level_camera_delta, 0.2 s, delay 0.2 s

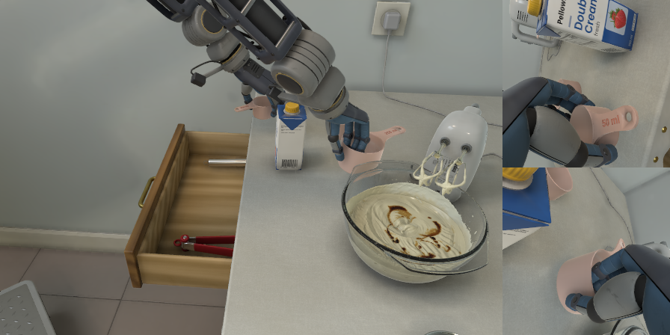R 173 419 621, 10 99 -14, 79 0 61, 0, tips 13 32 104, 17 44 105, 3 42 104, -11 42 102. L 31 433 815, 15 94 31, -90 0 43, 42, tips 12 -11 105, 18 -65 105, 4 -66 105, -11 -60 102. Camera 1237, 1 59 81, 100 -1 0

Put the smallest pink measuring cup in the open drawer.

R500500500500500500501t497510496i500492496m500499500r501496499 L458509483500466500485t500489499i500506499m501504499r500501500
